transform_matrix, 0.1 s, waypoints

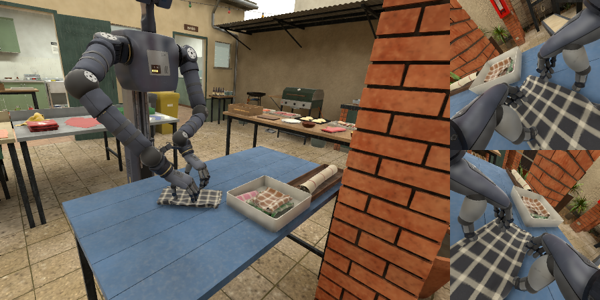R 501 -193 49, -6 14 -99, 78 63 5, 56, tips 15 11 125, 21 82 126, 4 82 126, -13 83 122, -28 85 109. L 456 -92 48, 7 -14 -99, -99 -16 -5, 56, tips 15 -11 124, 21 -82 125, 4 -83 125, -13 -83 122, -27 -85 109. Base. Camera 1106 -750 529, -56 76 -32, 79 61 4
right matrix: -0.628 0.776 -0.058 0.501 0.764 0.629 0.144 -0.193 0.148 0.046 -0.988 0.049; gripper: 0.056; thumb: 0.015 0.011 0.125; index: 0.021 0.082 0.126; middle: 0.004 0.082 0.126; ring: -0.013 0.083 0.122; little: -0.028 0.085 0.109
left matrix: 0.147 -0.987 0.071 0.456 -0.978 -0.156 -0.141 -0.092 0.150 -0.049 -0.987 0.048; gripper: 0.056; thumb: 0.015 -0.011 0.124; index: 0.021 -0.082 0.125; middle: 0.004 -0.083 0.125; ring: -0.013 -0.083 0.122; little: -0.027 -0.085 0.109
base: 0.000 0.000 0.000

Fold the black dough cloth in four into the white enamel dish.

right matrix: -0.721 0.689 -0.079 0.506 0.677 0.723 0.136 -0.186 0.151 0.044 -0.988 0.045; index: 0.021 0.083 0.126
left matrix: 0.270 -0.959 0.087 0.454 -0.950 -0.280 -0.136 -0.102 0.155 -0.046 -0.987 0.044; thumb: 0.015 -0.012 0.124; index: 0.021 -0.083 0.125; little: -0.027 -0.084 0.109
